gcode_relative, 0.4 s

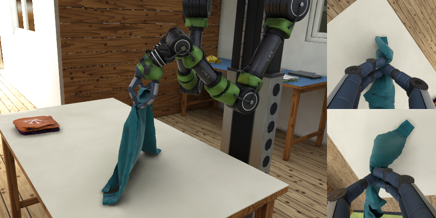R 457 -123 321, 31 0 -95, -87 41 -28, 0, tips 0 -18 143, 12 -7 143, -12 -5 144. L 615 44 321, 30 -1 -95, 60 -77 20, 0, tips 0 11 144, 12 -1 146, -12 -2 146. Base. Camera 1201 813 609, -64 -71 -30, -75 66 3

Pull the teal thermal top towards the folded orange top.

T1 G91 G1 X21.1 Y1.3 Z38.7 A-1.1 B-0.7 C3.5 S0.0
T2 G91 G1 X-5.7 Y17.7 Z38.9 A-1.7 B-0.5 C5.9 S0.0
